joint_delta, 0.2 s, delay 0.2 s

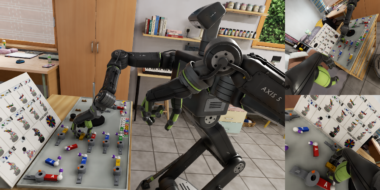R joints 88 16 -115 87 49 -69 106, 555 -59 20, 0 0 -100, 96 -29 0, 26, tips 15 26 124, 24 67 125, 6 67 125, -10 40 66, -22 39 60. L joints 99 88 -70 118 112 -79 -12, 363 328 310, 0 0 -100, -70 71 -1, 31, tips 15 -24 125, 24 -70 126, 6 -70 125, -10 -40 66, -21 -39 59. Torso joints 386. Base. Camera 558 697 547, -32 -87 -37, -95 30 11

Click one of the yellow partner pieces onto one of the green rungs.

R498499499497500502499492t500504500i500496500m500495500r500501500l500500500 L500499500499499500500500t500500500i501500500m500499500r500500500l499500499 B500500500
